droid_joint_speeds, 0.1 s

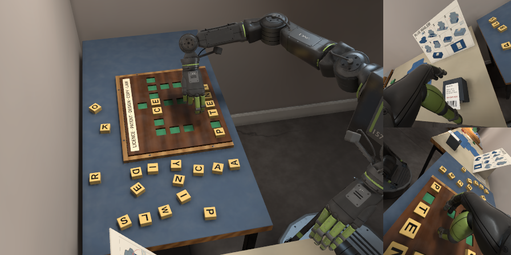R joints 58 88 -68 65 130 -84 -97, 352 -571 69, 0 0 -100, 38 93 0, 42, tips 15 19 124, 23 75 125, 6 75 125, -10 40 63, -22 40 56. L joints 105 36 -84 129 71 -95 92, 402 80 221, 1 0 -100, -100 0 -1, 96, tips 15 12 123, 21 -106 124, 4 -106 125, -13 -107 122, -28 -104 102. Torso joints 363. Base. Camera 934 306 1016, -38 -59 -71, -85 53 0

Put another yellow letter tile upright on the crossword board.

[0.03, -0.16, 0.12, 0.74, -0.27, 0.45, 0.78, 0.57, 0.000, 0.000, 0.000, 0.000, 0.000, 0.000, 0.000, 0.000, 0.000, 0.000, 0.000, 0.000, 0.000, 0.000, 0.000, 0.00, 0.00, 0.00, 0.00, 0.00, 0.00, 0.00, 0.00, 0.000, 0.000, 0.000, 0.000, 0.000, 0.000, 0.000, 0.000, 0.000, 0.000, 0.000, 0.000, 0.000, 0.000, 0.000, 0.000, 0.000, 0.000, 0.00]
